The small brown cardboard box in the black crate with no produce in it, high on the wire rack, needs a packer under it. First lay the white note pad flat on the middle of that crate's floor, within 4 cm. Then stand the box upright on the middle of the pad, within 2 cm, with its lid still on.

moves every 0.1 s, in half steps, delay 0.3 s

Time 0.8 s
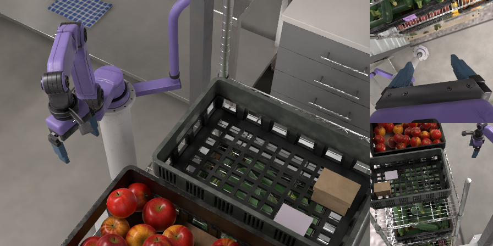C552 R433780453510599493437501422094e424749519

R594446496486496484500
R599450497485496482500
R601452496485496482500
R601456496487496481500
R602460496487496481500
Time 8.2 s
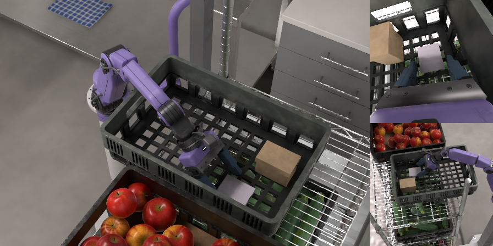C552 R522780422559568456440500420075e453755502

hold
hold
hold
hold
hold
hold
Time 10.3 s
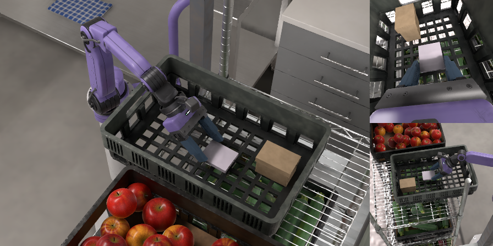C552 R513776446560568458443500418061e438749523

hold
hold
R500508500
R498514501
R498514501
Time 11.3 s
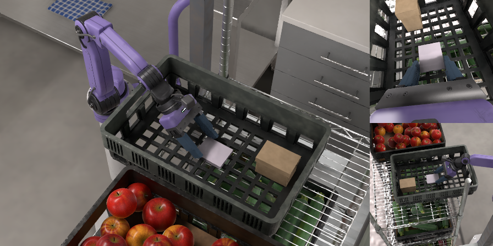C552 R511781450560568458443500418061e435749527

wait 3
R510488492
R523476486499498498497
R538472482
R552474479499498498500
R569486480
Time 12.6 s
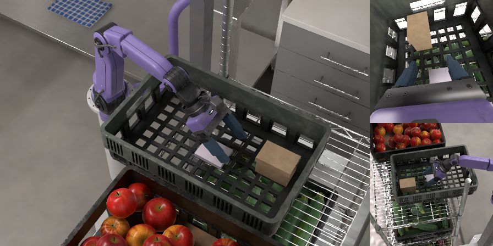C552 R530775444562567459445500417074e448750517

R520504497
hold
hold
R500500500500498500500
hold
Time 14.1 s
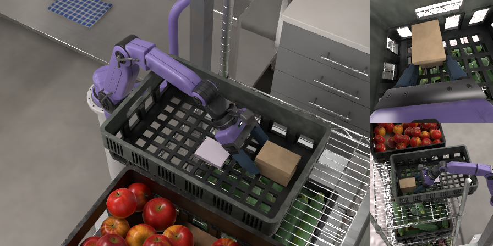C552 R545780439563567460446500416070e462754509

R500500500500500500496
hold
R500500500500500500496
hold
R500500500500500500496
hold
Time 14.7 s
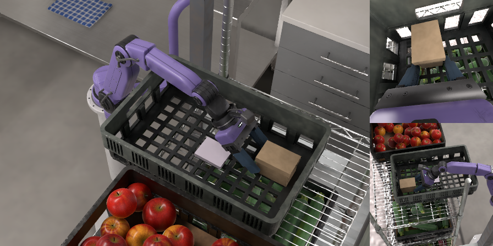C552 R545780439563567460446500416062e462754509

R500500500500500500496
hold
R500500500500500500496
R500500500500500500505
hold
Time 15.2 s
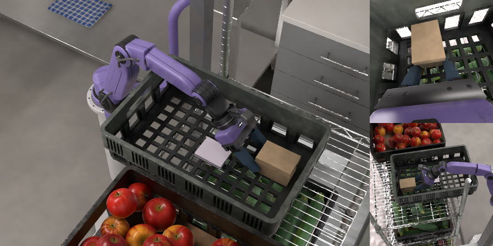C552 R545780439563567460446500416053e462754509

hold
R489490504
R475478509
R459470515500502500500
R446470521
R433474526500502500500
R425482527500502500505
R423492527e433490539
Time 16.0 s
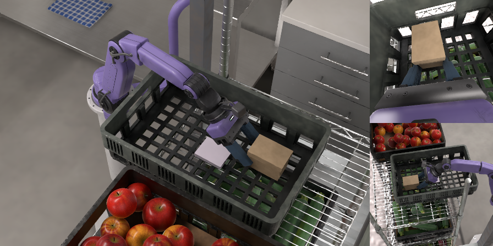C552 R538776442562567459445500416054e458752512

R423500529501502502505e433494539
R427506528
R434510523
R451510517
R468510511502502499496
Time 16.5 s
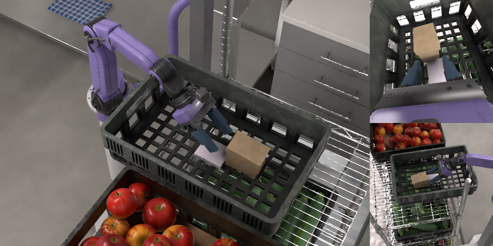C552 R518772449562567458444499417055e441749522

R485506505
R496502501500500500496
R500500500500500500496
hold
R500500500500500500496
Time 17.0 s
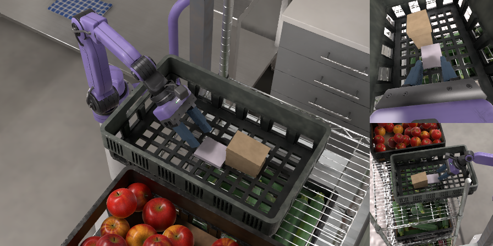C552 R508775453561567458443500418046e432749529

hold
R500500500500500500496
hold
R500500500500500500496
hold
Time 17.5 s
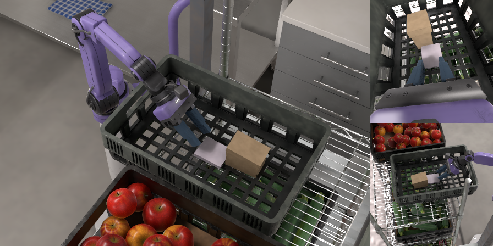C552 R508775453562567458443500418033e432749530

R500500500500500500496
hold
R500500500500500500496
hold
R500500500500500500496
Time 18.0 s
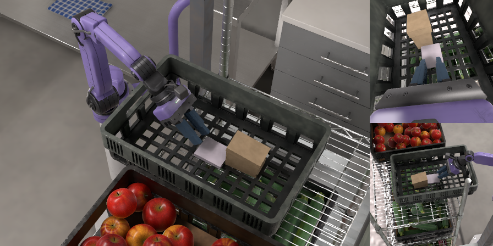C552 R508775453562567458443500418025e432749530

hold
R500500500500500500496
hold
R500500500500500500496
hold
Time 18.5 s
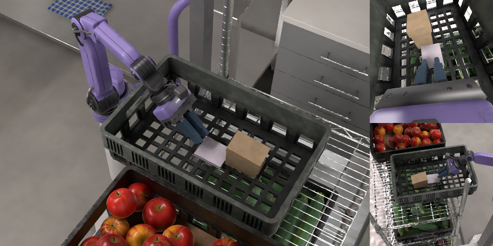C552 R508775453562567458443500418013e432749530

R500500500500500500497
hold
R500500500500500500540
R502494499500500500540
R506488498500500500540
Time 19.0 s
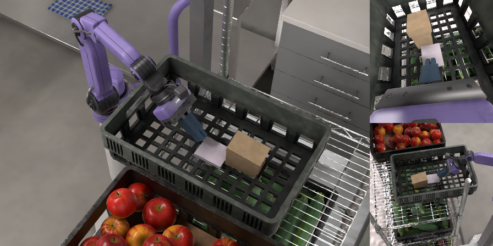C552 R508775453562567458443500418001e432749530

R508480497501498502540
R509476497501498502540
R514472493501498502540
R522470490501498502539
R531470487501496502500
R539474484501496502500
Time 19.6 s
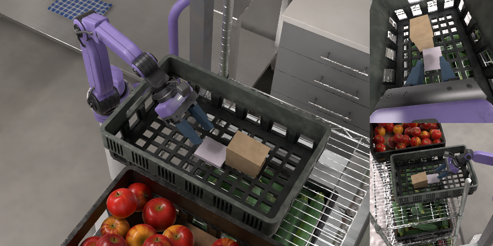C552 R509771452561567459444500417041e434749528

R546482480503494503500
R549488476503494503500
R548498479501496504500
R542506481501496502500
R534512484501496502500
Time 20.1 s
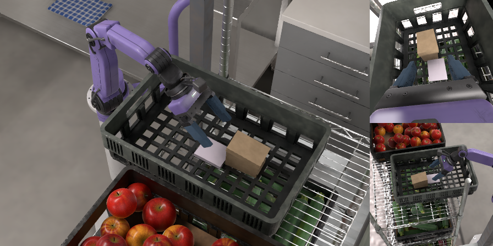C552 R518764448561569462447500415080e444749519

R530516487501498502500
R520516491
R514514493500500500500
R509508495
hold
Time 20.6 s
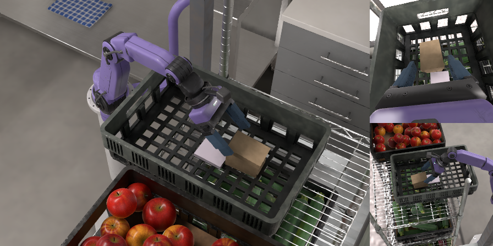C552 R529765443560572465450500413080e455752510

R500500500
hold
hold
R505508496
R511516494500498500497
R513518493
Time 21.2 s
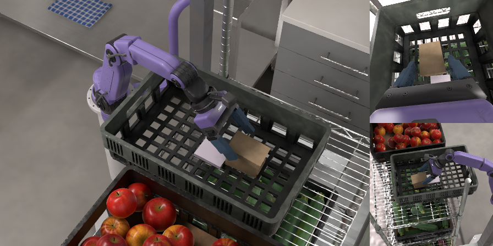C552 R531767442560572465450500413080e456753509

R509514495
R506508498
hold
R500500500501500502497
hold
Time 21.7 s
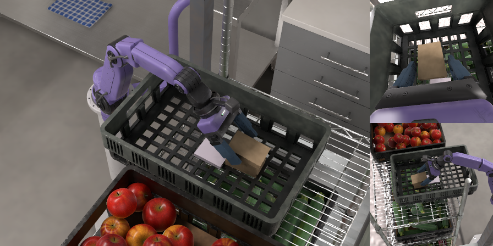C552 R533771441561572466451500413080e457753508

R499500498500502500497
hold
R500500500500500500497
hold
R500500500500500500497
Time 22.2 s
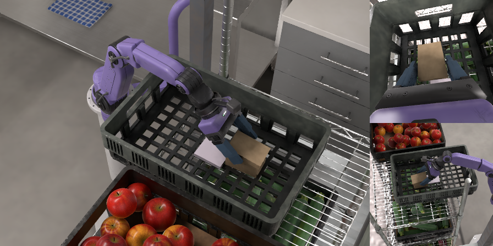C552 R534771441560572466451500413071e458753508

hold
R500500500500500500497
hold
R500500500500500500497
hold
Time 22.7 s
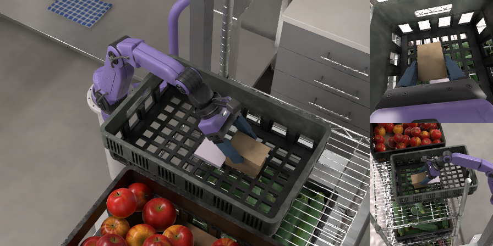C552 R534771441560572466451500413065e458753508

hold
hold
hold
R500500500500500500496
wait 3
R498500501
R496498501
R496498501499500498500
R498500501
R501504502497500492500
R501506502494500489500
R500506500491500486500
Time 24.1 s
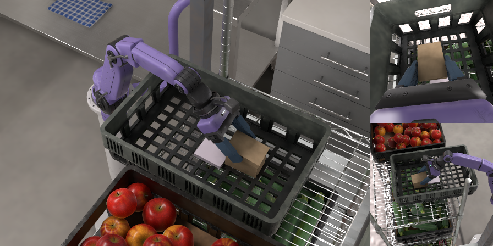C552 R533771441561572465450500413064e457753508

R500506500493500486500
R500504500494500489500
R503502497495500493500
R511502494
R516502492
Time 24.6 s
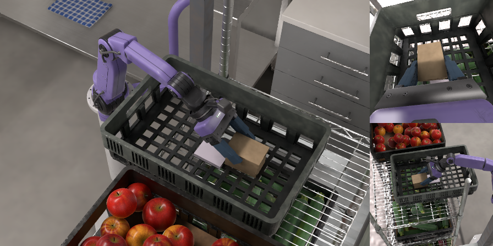C552 R533772441568563462450500413064e451751512

R519500489
R521498488
R518500490
R511500494499500498514
R505500496
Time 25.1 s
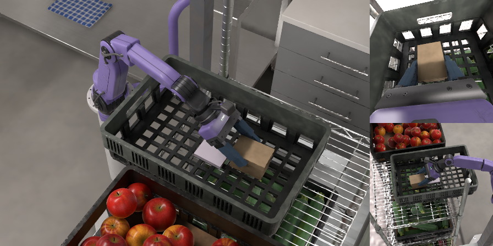C552 R537773439569561461451500413064e453752511

hold
hold
hold
hold
R486510509501500504500
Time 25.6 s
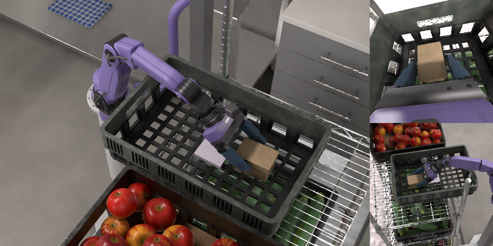C552 R539773438570560461451500413078e455753509

R472520516503500508500
R472526516505502509500
R477528514505502509495
R482526510505500507500
R487520507502500506500
R494512502
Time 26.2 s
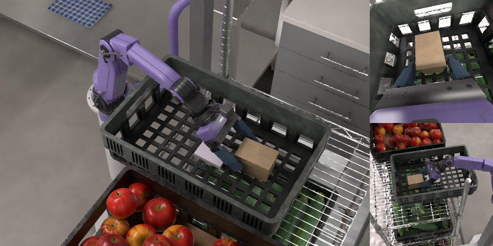C552 R534777441566565462450500413078e452752512

R498504501
hold
R500498500500500500495
hold
R500500500500500500495
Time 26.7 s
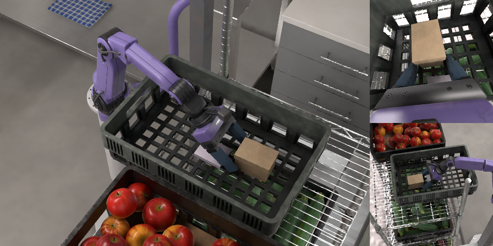C552 R532780442564567463450499413073e451751513

hold
R500500500500500500495
hold
R500500500500500500495
hold
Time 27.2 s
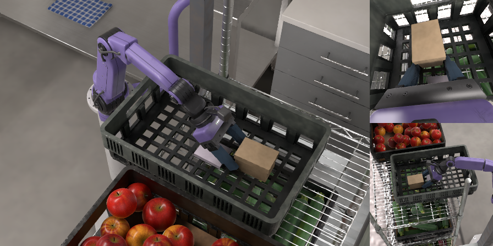C552 R532780442564567463450499413058e451751513

R500500500500500500495
hold
R500500500500500500495
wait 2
R494488502
R484474503
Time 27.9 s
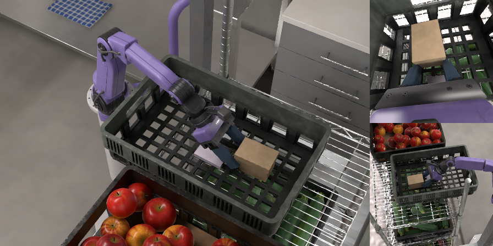C552 R532780442564567463450499413053e451751513

R469464509499502498500
R455464516
R441478525500502500500e451492530
R432492530e441492538
R433504532
R440510530503502501500
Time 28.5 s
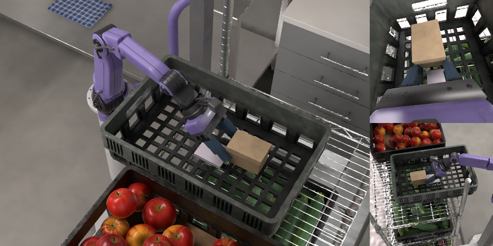C552 R525774444564567462449500414053e447750517

R455510522
R471508514
R485504505
hold
R500500500
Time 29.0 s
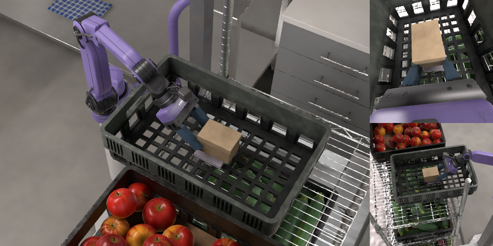C552 R509774452563567461448500415053e433749527

hold
R500502500
R500508500
R500514500
R500516500
R500512500500500500524
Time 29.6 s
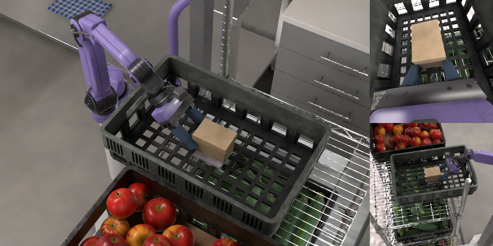C552 R507775453563567461448500415053e432749528

hold
hold
hold
hold
hold
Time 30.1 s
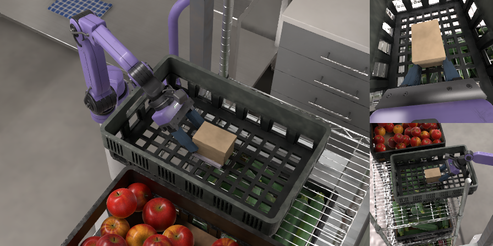C552 R507778453563567461448500415053e431749528

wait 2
R486488509501500502500
R471474519501500504500
R454458527504502505500
R446446532505502507500
R439438538505502507500
R436436542505500507500
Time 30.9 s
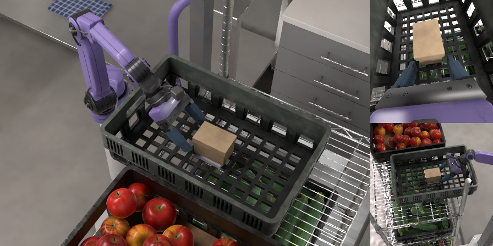C552 R504775455562568462448500415077e430749530

R432440543505500507500
R431444546504500505500
R428452549504500505500
R422462551505500507500e474504524
R421480551505502507500e471506532
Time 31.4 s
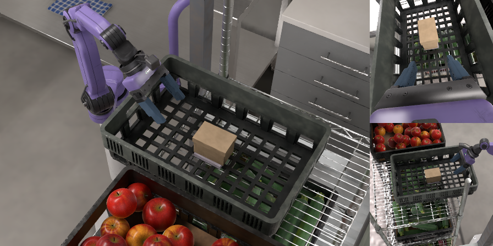C552 R487759465557573464447500415077e425750537

R421500551505502509500e471508544
R437534544505500509500
R458560530505500509500
R477560514505500507500
R493544505504500505500
